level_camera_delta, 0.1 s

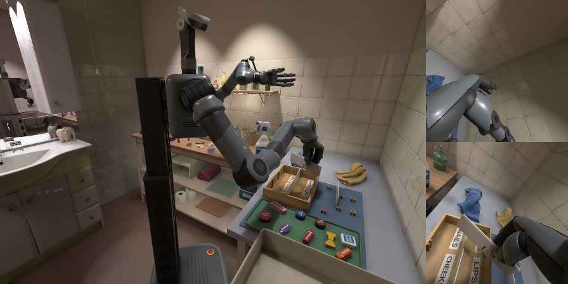R 454 383 840, 0 100 4, 85 -2 52, 0, tips 16 40 123, 24 55 125, 6 53 124, -13 50 121. L 366 -16 1001, 70 -14 -70, -71 -30 -64, 96, tips 17 13 122, 29 -106 123, 6 -107 125, -18 -107 121. Base. Camera 552, 0 32 95, 100 1 0

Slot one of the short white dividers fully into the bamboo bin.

R496503522501481498500t506534482i498477489m500492496r501493497 L500500500 B500500500
